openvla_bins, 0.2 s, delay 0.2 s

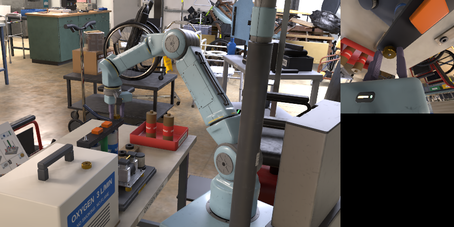R -226 8 1474, -3 95 32, -82 15 -55, 34. Base. Camera 735, 4 -95 -32

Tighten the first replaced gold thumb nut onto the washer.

133 129 127 130 48 102 120 128 128 128
